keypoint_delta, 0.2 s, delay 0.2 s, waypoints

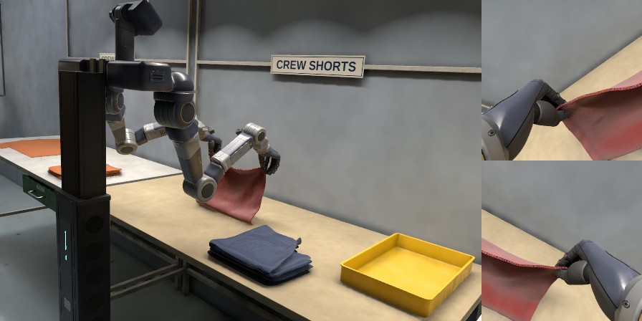R 124 382 1680, -3 96 28, 68 -19 71, 0, tips 14 41 125, 21 54 127, 3 52 126, -13 47 122, -28 48 109. L -97 383 1890, 13 98 14, -68 19 -71, 0, tips 16 -38 125, 23 -51 126, 4 -49 125, -12 -47 122, -27 -49 110. Base. Camera 612, 1 20 98, 100 -6 0

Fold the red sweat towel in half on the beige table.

R524526526493501492499500498t506539479i497476489m501488494r500500500l500500500 L525525526495500494495501494t504461479i495523488m501509495r500500500l499499500 B500500500
